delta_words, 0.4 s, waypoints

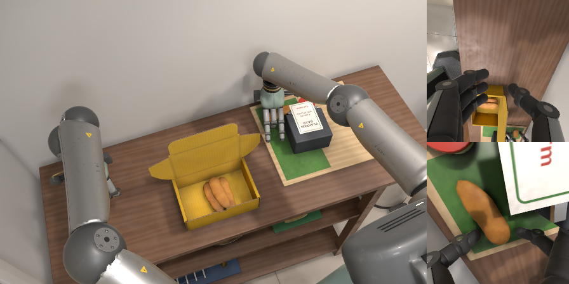R 121 1207 814, 1 99 -11, 7 -11 -99, 52, tips 0 -35 133, 23 101 131, 0 34 135, -23 102 129. L -338 992 475, 8 100 3, -33 0 94, 31, tips 0 25 145, 23 -23 146, 0 -23 146, -23 -23 146. Base. Camera 1226, -5 86 51, 100 6 0

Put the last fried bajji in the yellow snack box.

R left 1 down 8 away 1 tipaway 0 close 3t500499502i500501499m500494496r500499500 L away 1 tipaway 0t500500500i500500500m500500500r500500500 B500500500
